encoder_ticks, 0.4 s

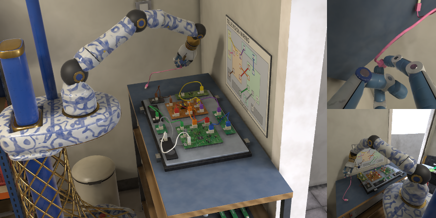R joints -19 57 -2 60 35 72 -112, 576 303 123, -25 47 -85, -37 76 53, 21, tips 0 28 102, 8 8 147, -15 3 146. Torso joints 590. Base. Camera 107 -1742 1053, 15 86 -49, 98 -21 -6
1836,2698,2028,2733,2445,2872,770,21,0,28,102,8,8,147,-15,3,146,590,0,0,2048

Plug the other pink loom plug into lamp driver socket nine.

1775,2521,2012,2843,2408,2893,863,6,0,28,102,-7,5,140,-2,2,141,590,0,0,2048
